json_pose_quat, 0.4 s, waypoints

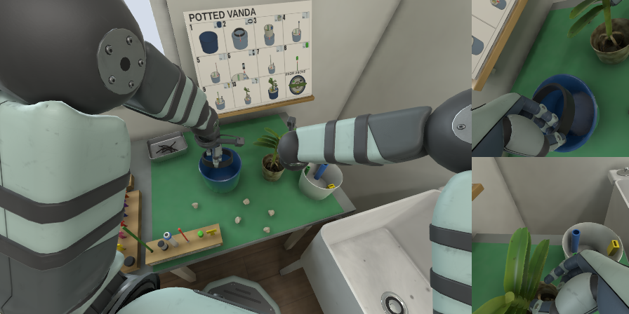R 562 -34 964, 58 52 -63, 27 -85 -45, 16, tips 12 20 104, 13 59 105, 5 37 62, -8 34 55. L 453 166 972, -34 -8 -94, -91 -22 35, 0, tips 13 -33 104, 19 -46 105, 4 -46 105, -8 -36 47. Base. Head 15 51. Camera 128 19 1446, 60 16 -78, 25 -97 0
{"right": {"position": [0.562, -0.034, 0.964], "rotation": [0.270, -0.901, -0.047, -0.338], "gripper": 0.016, "thumb": [0.012, 0.020, 0.104], "index": [0.013, 0.059, 0.105], "middle": [0.005, 0.037, 0.062], "ring": [-0.008, 0.034, 0.055]}, "left": {"position": [0.453, 0.166, 0.972], "rotation": [0.139, 0.774, -0.608, -0.110], "gripper": 0.000, "thumb": [0.013, -0.033, 0.104], "index": [0.019, -0.046, 0.105], "middle": [0.004, -0.046, 0.105], "ring": [-0.008, -0.036, 0.047]}, "base": [0.000, 0.000, 0.000], "head": [0.255, 0.895]}

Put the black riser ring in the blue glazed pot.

{"right": {"position": [0.562, -0.034, 0.963], "index": [0.012, 0.060, 0.105], "middle": [0.005, 0.037, 0.061]}, "left": {"position": [0.463, 0.161, 0.888], "rotation": [0.140, 0.788, -0.589, -0.108], "thumb": [0.013, -0.044, 0.101], "index": [0.018, -0.040, 0.102], "middle": [0.004, -0.038, 0.101], "ring": [-0.008, -0.036, 0.046]}}
